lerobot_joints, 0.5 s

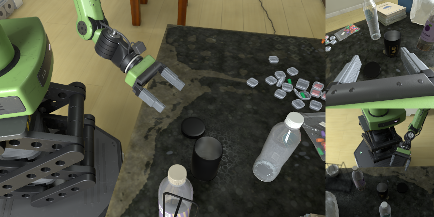R joints -51 90 -15 114 52 -10 -72, 431 -15 170, 66 -64 -40, -68 -73 4, 94. Torso joints 36. Camera 322 -511 686, 12 65 -75, 98 -18 0
{"j1.pos": -50.7, "j2.pos": 89.5, "j3.pos": -15.4, "j4.pos": 113.6, "j5.pos": 52.1, "j6.pos": -10.3, "j7.pos": -72.3, "grip.pos": 100, "t1.pos": 36.0}

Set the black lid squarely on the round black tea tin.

{"j1.pos": -42.6, "j2.pos": 95.8, "j3.pos": -20.8, "j4.pos": 109.7, "j5.pos": 43.2, "j6.pos": -38.5, "j7.pos": -84.5, "grip.pos": 100, "t1.pos": 36.0}
